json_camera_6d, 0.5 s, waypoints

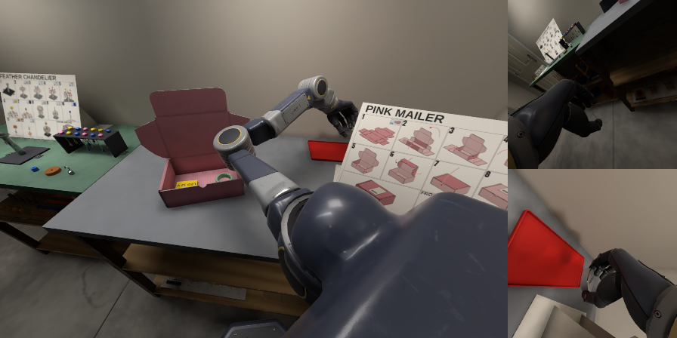R 349 -148 644, 59 76 25, 52 -60 60, 41, tips 14 19 124, 21 77 125, 4 73 124, -12 70 121, -27 72 109. L -497 429 252, -7 58 81, 24 80 -55, 34, tips 15 -23 124, 21 -71 125, 4 -72 125, -13 -71 122, -28 -73 109. Base. Head -50 40. Camera 1234, 0 -76 -64
{"right": {"position": [0.349, -0.148, 0.644], "rotation": [-0.614, 0.227, 0.756, 0.520, -0.604, 0.604], "gripper": 0.041, "thumb": [0.014, 0.019, 0.124], "index": [0.021, 0.077, 0.125], "middle": [0.004, 0.073, 0.124], "ring": [-0.012, 0.070, 0.121], "little": [-0.027, 0.072, 0.109]}, "left": {"position": [-0.497, 0.429, 0.252], "rotation": [0.968, -0.162, 0.193, 0.243, 0.800, -0.548], "gripper": 0.034, "thumb": [0.015, -0.023, 0.124], "index": [0.021, -0.071, 0.125], "middle": [0.004, -0.072, 0.125], "ring": [-0.013, -0.071, 0.122], "little": [-0.028, -0.073, 0.109]}, "base": [0.000, 0.000, 0.000], "head": [-0.871, 0.698]}

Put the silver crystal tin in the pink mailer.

{"right": {"position": [0.226, -0.110, 0.578], "rotation": [-0.762, 0.394, 0.515, 0.123, -0.692, 0.712], "gripper": 0.027, "thumb": [0.015, 0.025, 0.123], "index": [0.021, 0.071, 0.124], "middle": [0.004, 0.073, 0.124], "ring": [-0.012, 0.070, 0.121], "little": [-0.027, 0.072, 0.109]}, "left": {"position": [-0.497, 0.429, 0.252], "rotation": [0.968, -0.162, 0.192, 0.243, 0.801, -0.547], "gripper": 0.034, "thumb": [0.015, -0.023, 0.124], "index": [0.021, -0.071, 0.125], "middle": [0.004, -0.072, 0.125], "ring": [-0.013, -0.071, 0.122], "little": [-0.028, -0.074, 0.109]}, "base": [0.000, 0.000, 0.000], "head": [-0.871, 0.698]}
